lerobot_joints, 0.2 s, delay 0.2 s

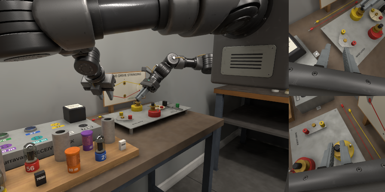R joints 65 18 -70 83 -51 -6 -119, 593 44 102, 16 73 -66, 98 -22 0, 15. L joints 63 69 -69 120 -46 -6 -99, 517 285 155, 44 -55 -71, -78 -62 0, 31. Torso joints 775. Base. Camera -110 659 309, 71 -67 -21, -68 -73 0
{"right_j1.pos": 64.6, "right_j2.pos": 18.3, "right_j3.pos": -70.1, "right_j4.pos": 82.5, "right_j5.pos": -51.5, "right_j6.pos": -5.6, "right_j7.pos": -119.1, "right_grip.pos": 13, "left_j1.pos": 63.3, "left_j2.pos": 68.8, "left_j3.pos": -68.7, "left_j4.pos": 119.8, "left_j5.pos": -46.2, "left_j6.pos": -5.8, "left_j7.pos": -98.7, "left_grip.pos": 28, "t1.pos": 775.2, "forward.pos": 0.0, "left.pos": 0.0, "turn_left.pos": 0.0}

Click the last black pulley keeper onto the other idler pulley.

{"right_j1.pos": 64.1, "right_j2.pos": 18.4, "right_j3.pos": -70.3, "right_j4.pos": 82.2, "right_j5.pos": -51.0, "right_j6.pos": -5.5, "right_j7.pos": -119.7, "right_grip.pos": 0, "left_j1.pos": 63.3, "left_j2.pos": 68.8, "left_j3.pos": -68.7, "left_j4.pos": 119.8, "left_j5.pos": -46.2, "left_j6.pos": -5.8, "left_j7.pos": -98.7, "left_grip.pos": 28, "t1.pos": 775.3, "forward.pos": 0.0, "left.pos": 0.0, "turn_left.pos": 0.0}
